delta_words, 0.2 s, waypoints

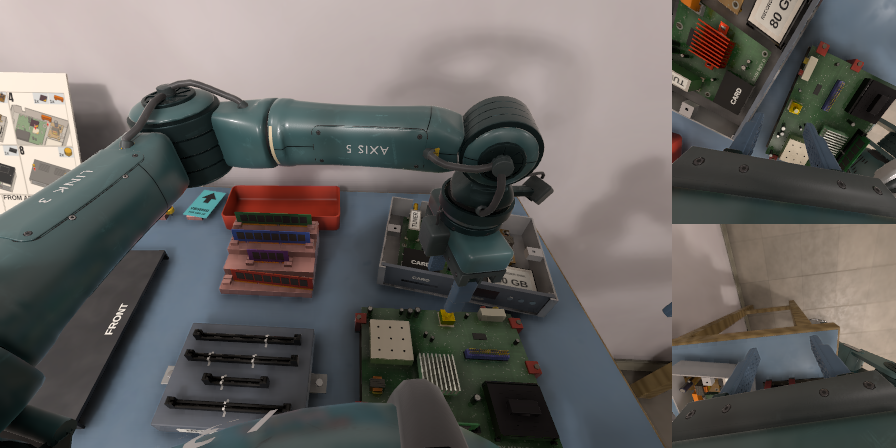R 410 326 155, 0 100 1, 6 1 -100, 70. L 146 343 245, 3 100 0, 11 0 -99, 56. Base. Camera 438, 0 69 72, 100 0 0

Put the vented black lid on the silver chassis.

R right 0 L left 35 down 4 near 12 tipnear 1 ccw 6 tipleft 2 open 14 B500500500
